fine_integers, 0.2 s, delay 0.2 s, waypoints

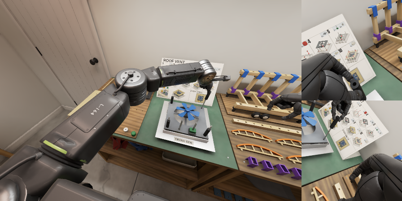R 525 -406 228, 0 0 -100, 87 50 0, 24, tips 13 14 105, 13 65 106, 5 37 62, -8 33 56, -18 32 50. L 641 -175 198, -2 -36 -93, -99 13 -3, 4, tips 13 -27 104, 13 -51 106, 6 -37 57, -8 -34 51, -18 -34 45. Base. Camera 135 19 542, 71 19 -68, 26 -97 0
52547,-40628,22765,-15741,-27158,66,2425,1262,1371,10468,1275,6459,10552,511,3654,6239,-844,3343,5571,-1812,3248,5036,64147,-17471,19760,18798,-21617,3800,386,1305,-2735,10416,1320,-5099,10565,565,-3662,5660,-812,-3447,5053,-1832,-3404,4545,0,0,0

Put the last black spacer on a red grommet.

52510,-40605,22796,-15610,-27232,67,2499,1257,1333,10469,1272,6440,10551,512,3664,6181,-851,3370,5538,-1771,3293,4997,64152,-17458,19259,18766,-21538,3735,0,1273,-3262,10319,1399,-4535,10413,561,-3658,5644,-819,-3365,5131,-1817,-3407,4536,-14,-31,0
